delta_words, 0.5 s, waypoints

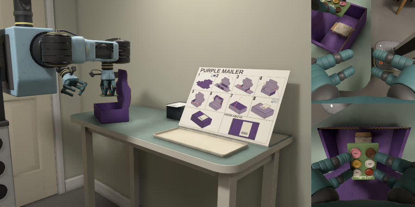R -243 207 1407, -1 100 -1, -36 1 93, 37, tips 19 -27 111, 19 27 111, -19 27 111, -19 -27 111. L -407 204 1450, 53 67 -52, -69 0 -72, 30, tips 19 23 109, 19 -23 109, -19 -23 109, -19 23 109. Base. Camera 1126, 0 17 98, 100 0 0

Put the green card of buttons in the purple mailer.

R down 40 away 1 tipaway 1 close 15t500511494i500482490m500482490r500517491 L right 0 open 1t500500500i500500500m500500500r500500500 B500500500
